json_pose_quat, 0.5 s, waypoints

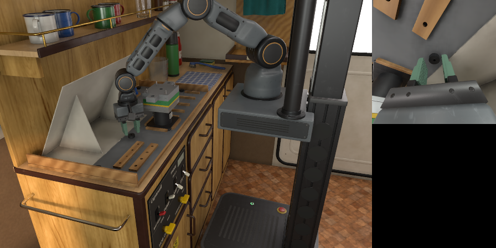R 482 286 848, 0 0 -100, 67 75 0, 34. Base. Camera -80 1121 1341, 34 -83 -44, -93 -37 -2
{"arm": {"position": [0.482, 0.286, 0.848], "rotation": [0.002, 0.356, 0.934, -0.001], "gripper": 0.034}, "base": [0.000, 0.000, 0.000]}

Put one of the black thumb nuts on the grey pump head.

{"arm": {"position": [0.482, 0.286, 0.826], "rotation": [0.002, 0.356, 0.934, 0.000]}}
